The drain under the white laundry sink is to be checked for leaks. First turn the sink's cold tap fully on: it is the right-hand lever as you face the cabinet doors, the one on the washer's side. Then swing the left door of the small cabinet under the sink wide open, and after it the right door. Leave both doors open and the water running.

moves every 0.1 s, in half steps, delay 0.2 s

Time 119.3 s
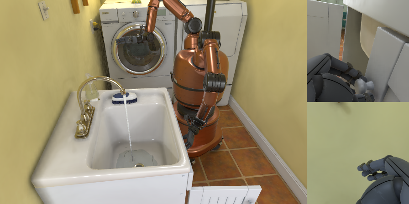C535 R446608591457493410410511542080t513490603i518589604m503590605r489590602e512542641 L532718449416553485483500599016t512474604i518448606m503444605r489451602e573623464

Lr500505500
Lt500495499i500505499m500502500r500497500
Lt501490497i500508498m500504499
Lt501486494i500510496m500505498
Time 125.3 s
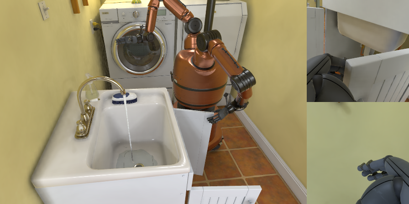C535 R446608592457493410410511542080t513490603i518589604m503590605r489590602e512542641 L589706505421552532538500593055t513494604i518427605m503427605r489427602e613628473

L505500531500494500500
L503500522
L501500511
hold
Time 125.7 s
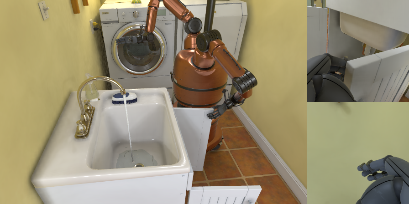C535 R446608591457493410410511542080t513490603i518589604m503590605r489590602e512542641 L590706513419552528533500594054t513494604i518427605m503427605r489427602e617631477

L500498500
hold
L503498499t500502500i500497500m500498500r500498500
L512492489
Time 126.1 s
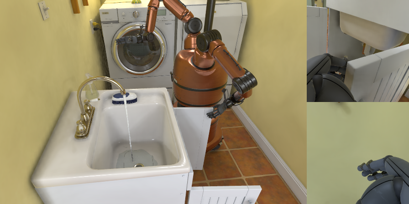C535 R446608591457493410410511542080t513490603i518589604m503590605r489590602e512542641 L590706514419552528533500594054t513494604i518428605m503427605r489427602e617631477

L523480480500502500500t500505500i500495500m500495500r500495500
L534466480501504498500
L544454483499504497500t500505500i500496500m500496500r500495500
L548446482499502497500t500504500i500497500m500497500
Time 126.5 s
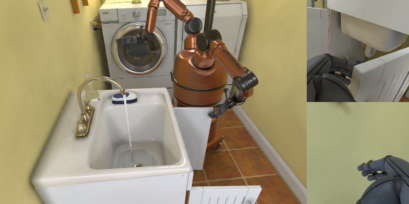C535 R446608591457493410410511542080t513490603i518589604m503590605r489590602e512542641 L594703511420552529534500594061t512497604i518423605m503424606r489423602e618626475

L547440478499502496500t500505500i500495500m500495500r500496500
L542434463499502496500r500496500e510426482
L533430445499500497500t500504500i500496500m500495500r500495500e508408482
L526432439497500497500t500503500i500497500e497410482
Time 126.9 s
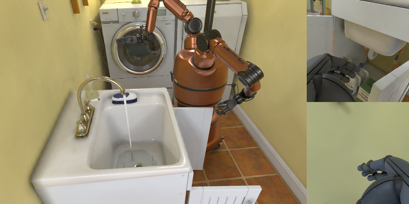C535 R446608591457493410410511542080t513490603i518589604m503590605r489590602e512542641 L604690506422555531536500593072t512503604i518418605m503419606r489418603e620613471

L521438442t500503500m500497500r500497500
L515452454
L510468470501500498500
L505484485
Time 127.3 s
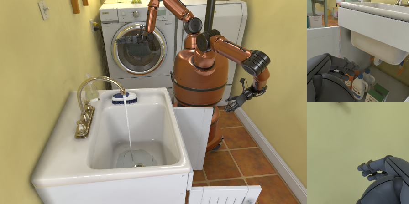C535 R446608591457493410410511542080t513490603i518589604m503590605r489590602e512542641 L610676494423557530536500593080t512507604i518414605m503415606r489414603e619597468

hold
hold
hold
hold
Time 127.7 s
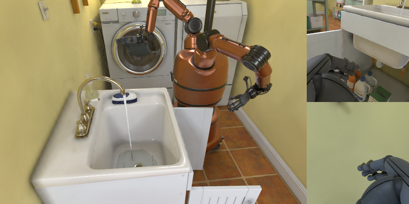C535 R446608591457493410410511542080t513490603i518589604m503590605r489590602e512542641 L611673491424557530536499593081t512507604i518414605m503414606r489413603e618594468

hold
hold
hold
hold
